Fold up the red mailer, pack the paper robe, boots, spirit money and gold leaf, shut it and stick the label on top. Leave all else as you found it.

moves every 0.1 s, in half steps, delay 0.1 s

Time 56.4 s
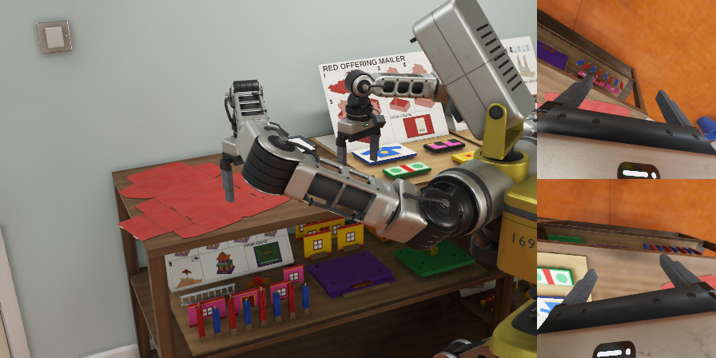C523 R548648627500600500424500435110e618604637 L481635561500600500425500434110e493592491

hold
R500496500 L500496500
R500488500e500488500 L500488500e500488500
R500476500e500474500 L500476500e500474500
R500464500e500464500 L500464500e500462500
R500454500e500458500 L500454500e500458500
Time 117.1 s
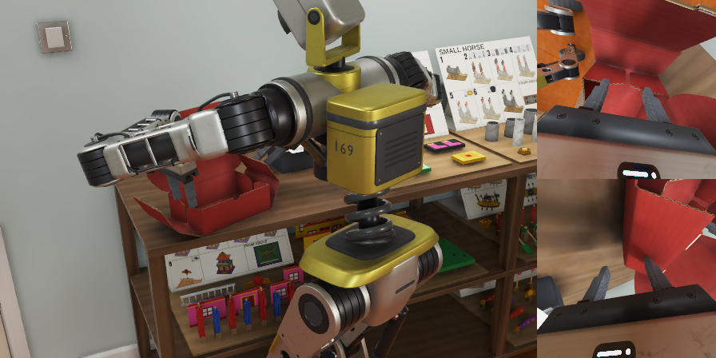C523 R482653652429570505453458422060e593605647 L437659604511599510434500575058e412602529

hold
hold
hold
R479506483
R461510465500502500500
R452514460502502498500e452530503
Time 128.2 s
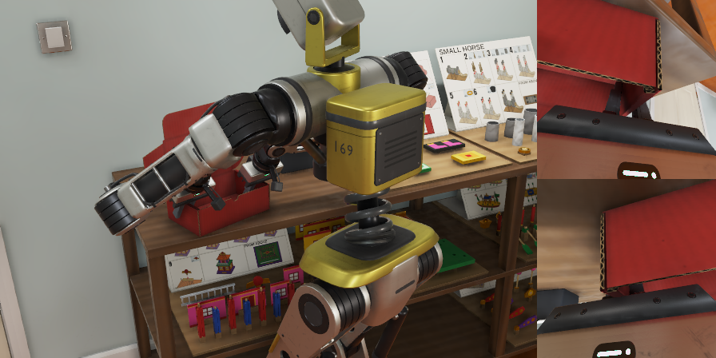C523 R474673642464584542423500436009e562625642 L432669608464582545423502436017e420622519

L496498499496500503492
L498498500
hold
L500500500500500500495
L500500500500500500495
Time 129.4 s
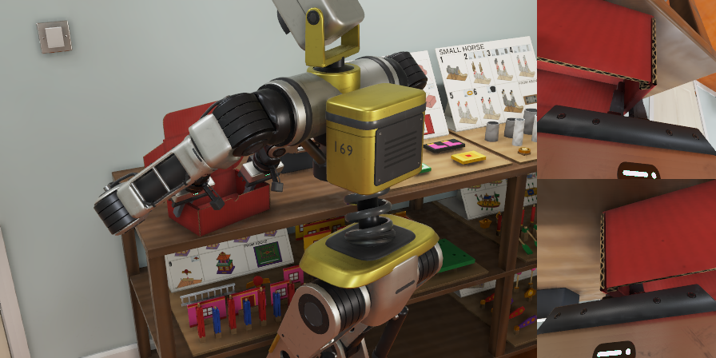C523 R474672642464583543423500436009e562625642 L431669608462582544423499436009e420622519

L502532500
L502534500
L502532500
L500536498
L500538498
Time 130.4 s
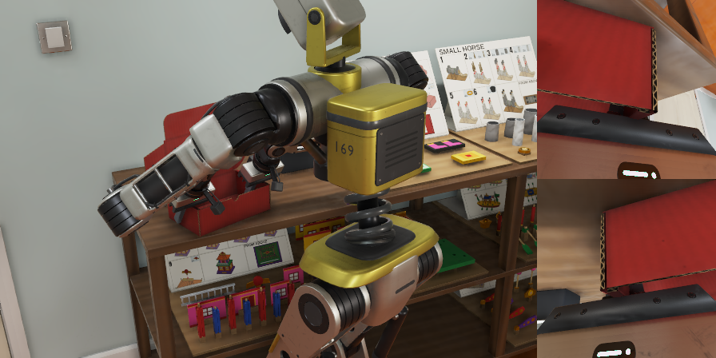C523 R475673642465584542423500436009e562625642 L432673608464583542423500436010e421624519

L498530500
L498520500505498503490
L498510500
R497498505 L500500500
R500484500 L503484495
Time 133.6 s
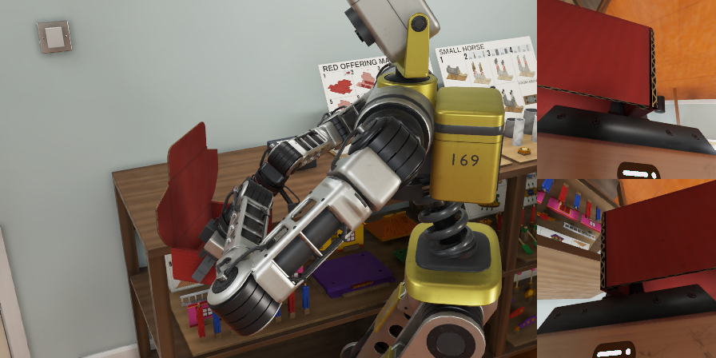C523 R469662568444582514476500403009e534622624 L455662515444582514476500403009e486622436

B468498568
B471498561
B475499553
L500500502 B479499545
B483500536
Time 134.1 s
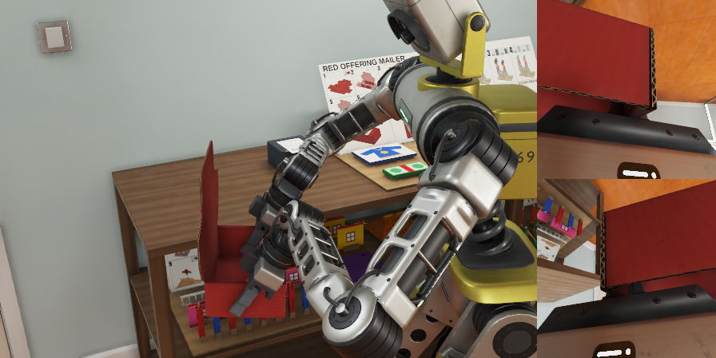C523 R476662542442582500500500400009e526623611 L475662486443582500500500400009e524622417

R500500502500502500500 B488500525
L498500502 B493500515
R498500502 L498500502 B496500504
L498500502 B491500491
B479500475
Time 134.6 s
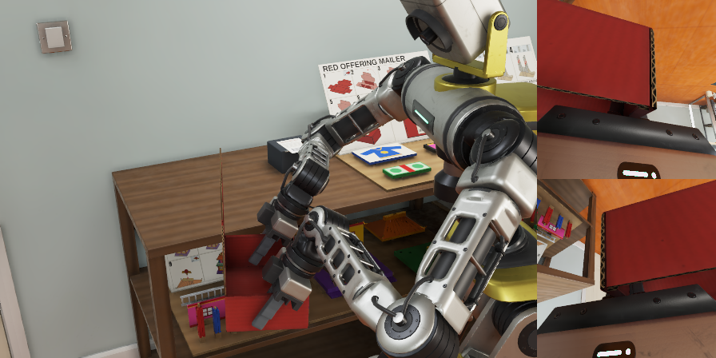C523 R480662533443582496508500400009e524623606 L483662478443582496508500400009e538622413

R502498502 L502498502 B465501460
B454502448
R502500502 L502498502 B445503438
R502500502500502500500 B439504431
B436504427
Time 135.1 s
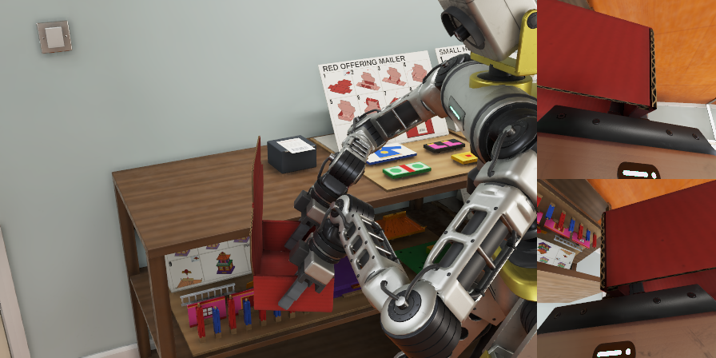C523 R503662550443582505492500400009e558622616 L498662495443582504492500400009e542622422

L500500500500500500500 B436504427
B439504430
B445504437
B454503447
R498500498 B465502459
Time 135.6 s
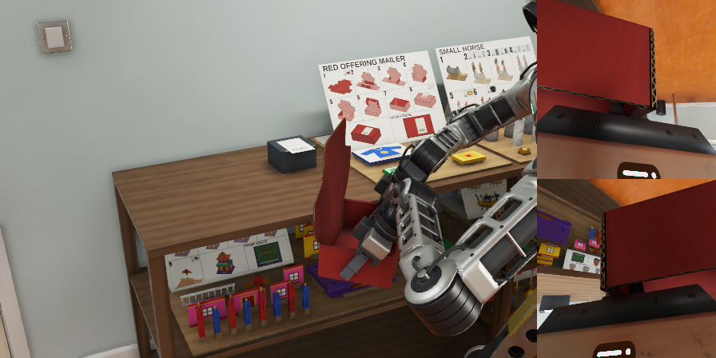C523 R549662569446582519466500406009e619622618 L530662518446582519466500406009e553623435

L498500498500498500500 B477501473
B490500487
R496502499 L498502498 B503500492
B516500485
B526499471
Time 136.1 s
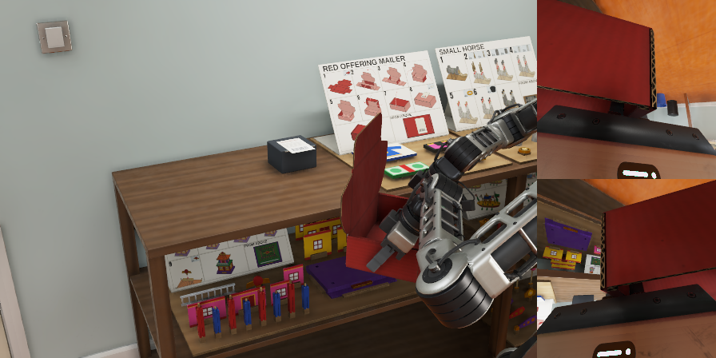C523 R565661573448582525458500409009e638623615 L541662523448582524458500409009e556622439

B536498458
R500500502 L501500504 B545498447
R500500502 B553497439
B558496432
B563495426
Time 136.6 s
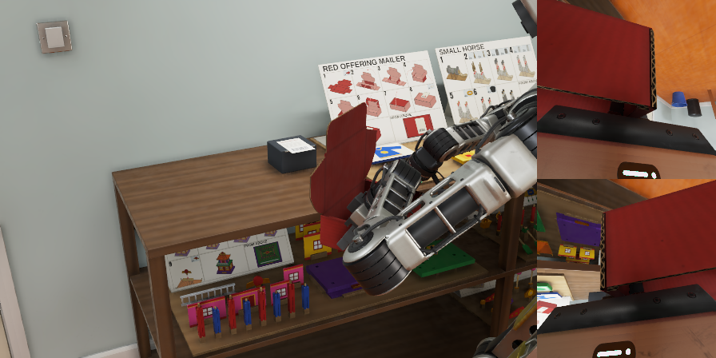C523 R559661596453582533444500417009e639622626 L527662551452582532444500417009e529623466

B565495423
B566495422
B565496424
R502500500 B562496428
B556496434
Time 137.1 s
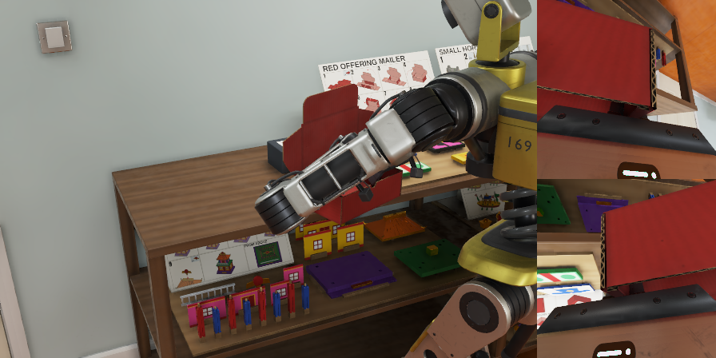C523 R560662636464582545423500437009e644622643 L516662602463582544423500436009e494623519

B549497442
B541498451
B532499463
L500498498 B521500475
R500498498 B510500488
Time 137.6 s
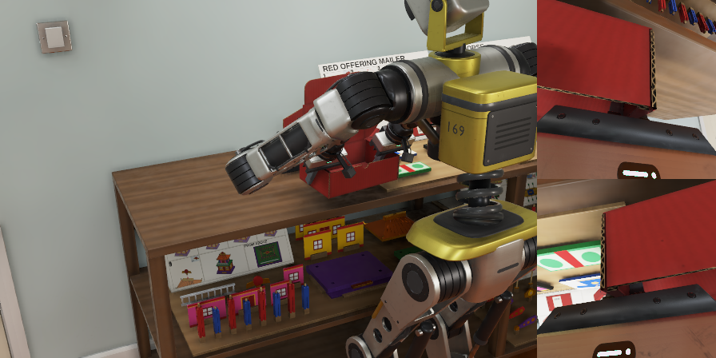C523 R567662664473582551411500454009e651622653 L518662640473582550412500453009e479623563

R498498498 L499498496
R498498498
hold
L500500500
hold
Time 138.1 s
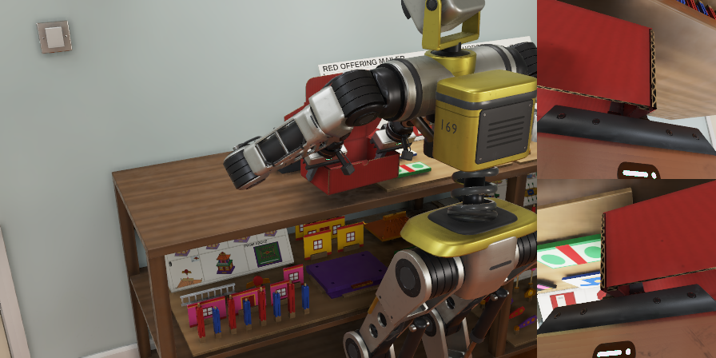C523 R568662667474582551411500455009e652623654 L518662643474582551411500455009e478623567

hold
R484500498500500500500 L483500496500498500500
R463502495500498500500 L464502491500496500500
R440504492500496500500 L444504486500494500500
R424504492500494500500 L431506481500492500500
R418504491500494500500 L423504480500492500500
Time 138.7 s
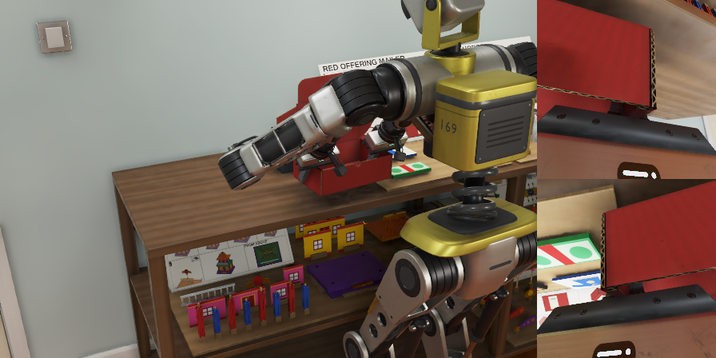C523 R558662666473582551412500453009e641625654 L509662641473582550412500453009e473619559

R418506491500494500500e423504498 L423506480500492502500
R418508491500494500500e425500496 L425508480500492502500
R418512491500494500500e426500490 L425512480500492502500
R418516489500496500500 L425516480500492500500
R420520491500496500500 L427522480500492500500
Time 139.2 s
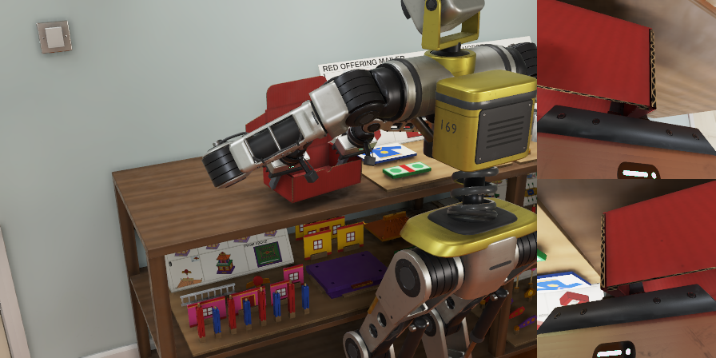C523 R538664664471582549415500448009e624626653 L491664636470582549415500448009e469613549

R428526492500496502500 L435526483
R440528492500496502500 L445530485500494502500
R465528495 L468528490
R488522498500500500521 L490524497500498500521e500500502
R500514500500500500500 L500514500
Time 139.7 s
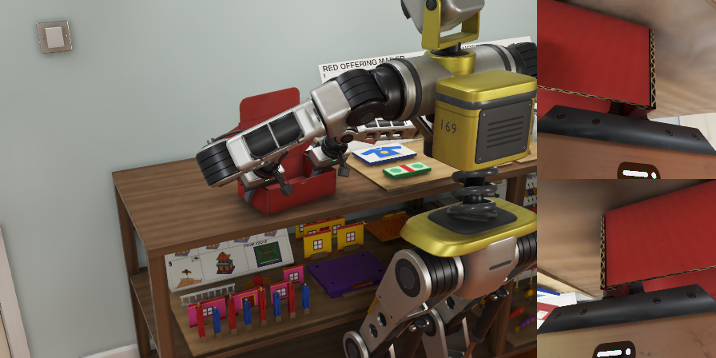C523 R521671662468582548417500444009e610627648 L475671632468582548417500444009e467609541

L502510498498500500500
L501510496
hold
hold
R500494502500500498500 L502494498498500498500
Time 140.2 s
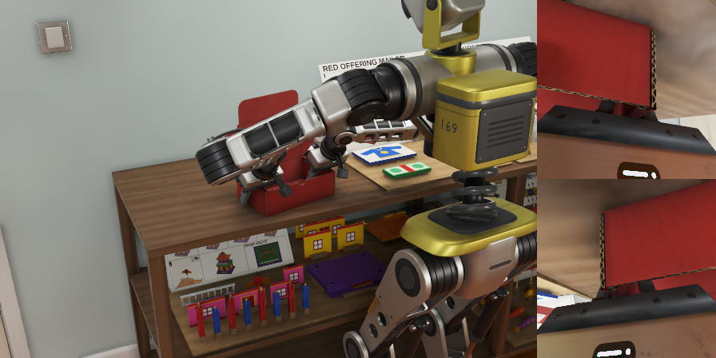C523 R521672662468582547417500444030e610627648 L475672632468582547417500444030e467609541

R500478502493500495500 L501476496494500497500
R505452495486500490500e486472518 L505448489487500492500
R516430484478500485500 L516430482478500485500
R532408483474500485500 L534410483477502481500
R552400493474498489500 L553402493481504478500
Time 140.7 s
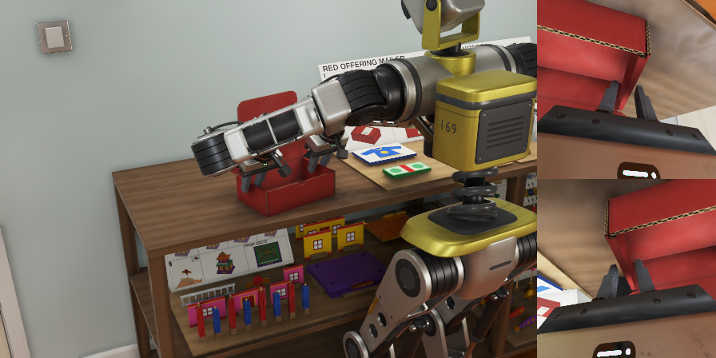C523 R523660660475590536417499444030e607622651 L477661629476590537417501444030e465604542

R582432525483498494500 L580432523488502486500
R605474556 L604474554e517530607
R617500573 L617498573e532538627
R619504574 L615500573
R617504573e623486511 L613502571500502500500
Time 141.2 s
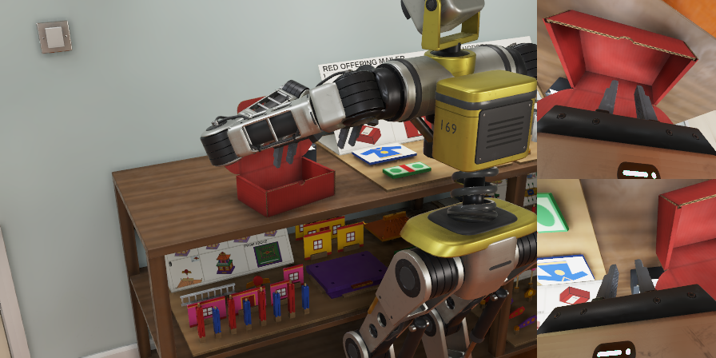C523 R551649673478594526418496444030e632619659 L505649642484594530416503445030e470608569

R617502573500502500500 L611504574502504498500
R619502570498506500500 L606504580505510493500
R621504570498510502500 L599504585507516489500
R623504570498514502500 L591504588508522487500
R623504570498516502500 L589506593510524484500
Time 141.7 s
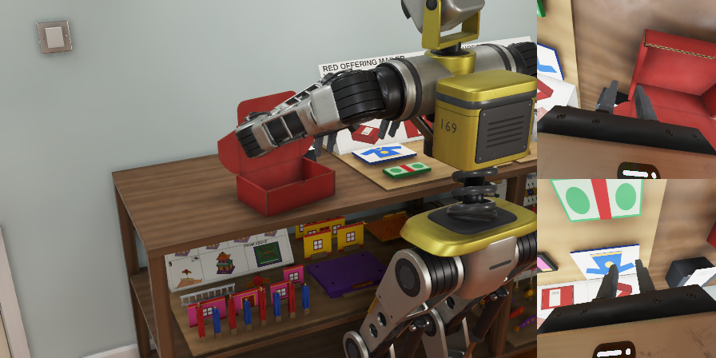C523 R583650691478594527414495449030e662613656 L532650663494594535411511455030e488613592

R619508572498518502500 L586510597510524484500e560498556
R609516576498516502500 L580518600508522485500e566494555
R582534582498510502500 L560534599507516489500
R550546582500504502500 L537548590505510491500
R525544563 L517544568
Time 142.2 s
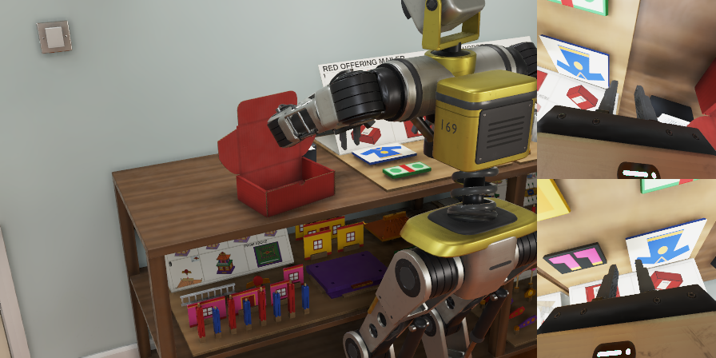C523 R608656712479594528409492459030e675609651 L551657688510592539407523470030e507612606

R510530541 L506530542504502497500
R502514518 L501512520
hold
hold
hold
hold
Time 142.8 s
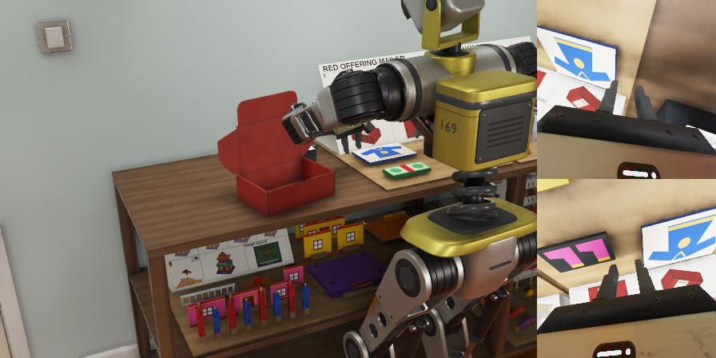C523 R609660717479594528409492459030e673610652 L552661694511591540407524472030e512612609

hold
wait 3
R496512503 L498512500
R494526503 L498526502500498500500
R494540503e492508501 L503538504
R496542501 L505542503
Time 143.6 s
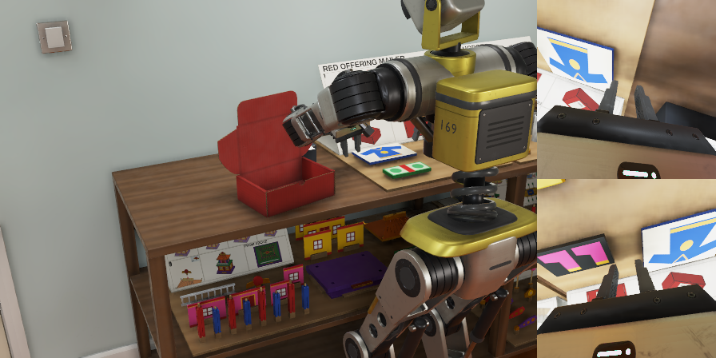C523 R608664717479594528409492459030e672611652 L552665694511591540407524471030e512613608

R496536501 L504538501
R494526497 L504528501
R491514495 L509514505
R489512493 L513506506
R489510493 L513500506
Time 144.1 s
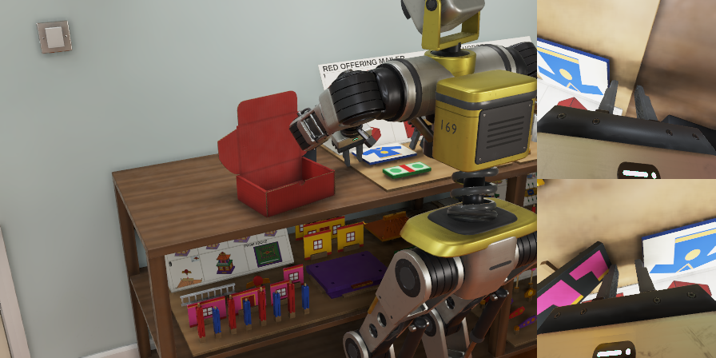C523 R606670717479593529409492459030e670613652 L554672695511591540408524471030e516616608

R489504493 L513498506
R492498497 L513498504
hold
hold
hold
R496490499 L514488502
